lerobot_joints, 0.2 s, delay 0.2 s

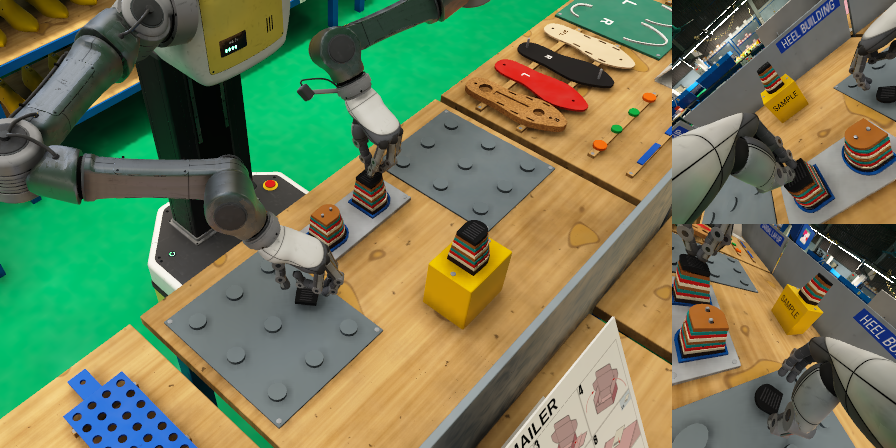R joints 51 81 -56 119 74 -47 19, 614 -320 853, 0 0 -100, 81 59 0, 55, tips 13 15 134, 26 87 136, 7 86 135, -11 43 71. L joints 91 31 -83 124 55 -94 113, 544 -67 913, 0 1 -100, -100 -1 0, 0, tips 17 -43 134, 26 -55 136, 7 -55 136, -11 -44 71. Torso joints 605. Base. Camera 1171 -839 1837, -46 49 -74, 73 68 0
{"right_j1.pos": 50.6, "right_j2.pos": 80.8, "right_j3.pos": -56.5, "right_j4.pos": 119.4, "right_j5.pos": 74.0, "right_j6.pos": -46.5, "right_j7.pos": 18.9, "right_grip.pos": 53, "right_thumb_x.pos": 12.8, "right_thumb_y.pos": 15.1, "right_thumb_z.pos": 133.9, "right_index_x.pos": 26.0, "right_index_y.pos": 86.7, "right_index_z.pos": 135.6, "right_middle_x.pos": 7.1, "right_middle_y.pos": 86.3, "right_middle_z.pos": 135.4, "right_ring_x.pos": -11.2, "right_ring_y.pos": 43.1, "right_ring_z.pos": 70.9, "left_j1.pos": 91.4, "left_j2.pos": 31.0, "left_j3.pos": -82.8, "left_j4.pos": 124.3, "left_j5.pos": 55.2, "left_j6.pos": -94.5, "left_j7.pos": 113.2, "left_grip.pos": 0, "left_thumb_x.pos": 17.3, "left_thumb_y.pos": -43.2, "left_thumb_z.pos": 134.4, "left_index_x.pos": 26.0, "left_index_y.pos": -54.7, "left_index_z.pos": 135.8, "left_middle_x.pos": 6.7, "left_middle_y.pos": -54.8, "left_middle_z.pos": 135.6, "left_ring_x.pos": -10.8, "left_ring_y.pos": -43.9, "left_ring_z.pos": 71.0, "t1.pos": 604.7, "forward.pos": 0.0, "left.pos": 0.0, "turn_left.pos": 0.0}

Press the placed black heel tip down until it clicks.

{"right_j1.pos": 50.6, "right_j2.pos": 80.8, "right_j3.pos": -56.5, "right_j4.pos": 119.4, "right_j5.pos": 74.0, "right_j6.pos": -46.5, "right_j7.pos": 18.9, "right_grip.pos": 54, "right_thumb_x.pos": 12.8, "right_thumb_y.pos": 14.6, "right_thumb_z.pos": 134.4, "right_index_x.pos": 26.0, "right_index_y.pos": 86.9, "right_index_z.pos": 135.6, "right_middle_x.pos": 7.0, "right_middle_y.pos": 86.3, "right_middle_z.pos": 135.4, "right_ring_x.pos": -10.9, "right_ring_y.pos": 43.8, "right_ring_z.pos": 70.4, "left_j1.pos": 92.9, "left_j2.pos": 29.0, "left_j3.pos": -83.7, "left_j4.pos": 122.7, "left_j5.pos": 57.2, "left_j6.pos": -96.7, "left_j7.pos": 112.1, "left_grip.pos": 1, "left_thumb_x.pos": 17.8, "left_thumb_y.pos": -48.5, "left_thumb_z.pos": 132.9, "left_index_x.pos": 24.8, "left_index_y.pos": -51.5, "left_index_z.pos": 134.4, "left_middle_x.pos": 6.3, "left_middle_y.pos": -52.0, "left_middle_z.pos": 133.7, "left_ring_x.pos": -10.8, "left_ring_y.pos": -43.9, "left_ring_z.pos": 66.1, "t1.pos": 604.7, "forward.pos": 0.0, "left.pos": 0.2, "turn_left.pos": 0.0}
